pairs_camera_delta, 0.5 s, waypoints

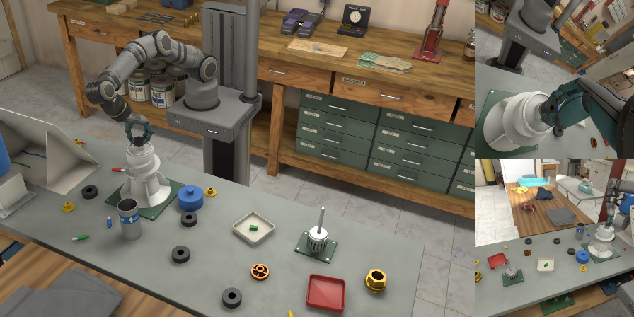R -314 -59 1389, -9 82 56, 88 -20 44, 23, tips 15 22 104, 21 58 106, 5 56 105. Base. Camera 1014, 2 -80 -60

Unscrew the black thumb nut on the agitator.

position x=+0 y=+0 z=-1 rotation rx=-0.6 ry=+27.7 rz=+20.6 grip=+14 thumb thumb_x=-1 thumb_y=-9 thumb_z=+0 index index_x=+0 index_y=+9 index_z=+0 middle middle_x=+0 middle_y=+9 middle_z=+0
